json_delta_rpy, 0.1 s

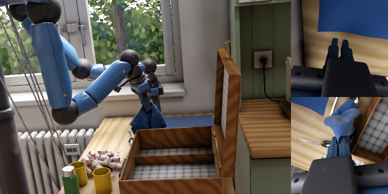R 441 -178 178, 28 6 -96, -2 -100 -6, 6. L 612 66 62, 9 -6 -99, -54 -84 0, 10. Base. Camera -185 -1514 659, 41 87 -28, 89 -45 -10

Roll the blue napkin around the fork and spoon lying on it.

{"right": {"position": {"x": -2.4, "y": 12.2, "z": -0.4}, "rotation": {"roll": -0.6, "pitch": -0.5, "yaw": 3.3}, "grip": 0.05}}
